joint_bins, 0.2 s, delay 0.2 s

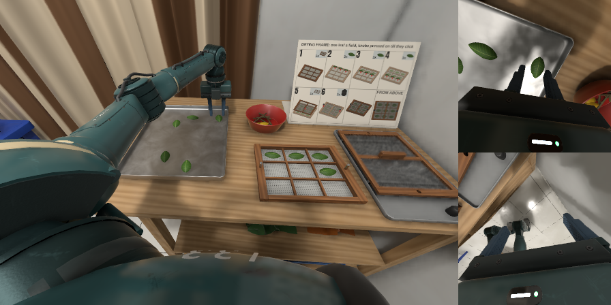R joints -27 125 24 106 118 -75 27, 418 -360 130, 0 0 -100, 0 -100 0, 110. L joints 81 38 -68 43 73 -96 38, 602 414 34, 0 0 -100, 58 -82 0, 38. Torso joints 275. Base. Head 32 44. Camera 99 43 407, 61 38 -70, 53 -85 0

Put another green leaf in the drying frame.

128 128 128 128 128 128 128 255 125 128 128 129 127 131 127 88 128 128 128 128 128 128
